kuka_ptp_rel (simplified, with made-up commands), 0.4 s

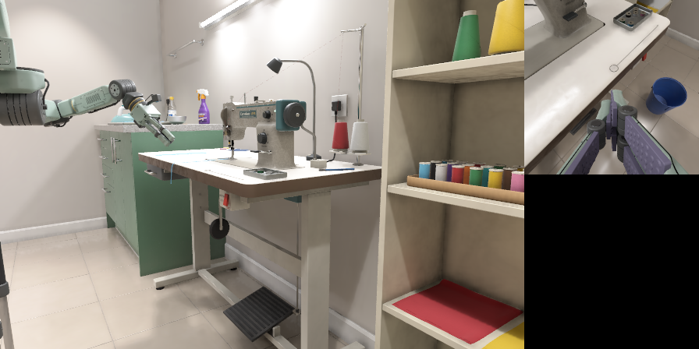R joints -80 87 76 140 90 57 -12, 638 -71 867, 46 -54 -71, -76 -65 0, 0. Torso joints 555. Base. Camera 255 -1265 923, 53 83 -15, 84 -54 -1

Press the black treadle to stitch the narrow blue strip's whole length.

PTP_REL {A1 -0.11, A2 -0.08, A3 0.50, A4 0.13, A5 0.42, A6 -0.28, A7 -0.01}
GRIP(0.1)
SET_torso({t1 -40.7})
